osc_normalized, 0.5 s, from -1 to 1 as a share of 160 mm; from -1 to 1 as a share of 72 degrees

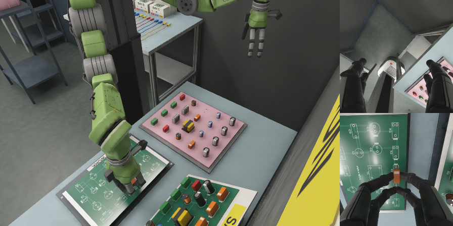R 503 -435 47, 0 0 -100, 100 6 0, 6, tips 18 -10 145, 18 12 145, -18 4 145, -18 -5 145. L 473 294 192, 0 0 -100, 64 -77 0, 126, tips 18 74 147, 18 -74 147, -18 -74 147, -18 74 147. Base. Camera 829 -576 682, -49 50 -71, 73 68 -3

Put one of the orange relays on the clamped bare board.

[-0.002, 0.010, -0.016, 0.000, 0.000, 0.000, 1.00, 0.000, 0.000, 0.000, 0.000, 0.000, 0.000, 0.000, 0.000, 0.000, 0.000, 0.000, 0.000, 0.000, 0.000, 0.000, 0.000, 0.000, 0.000, -1.00, 0.000, 0.000, 0.000, 0.000, 0.000, 0.000, 0.000, 0.000, 0.000, 0.000, 0.000, 0.000, 0.000, 0.000, 0.000]
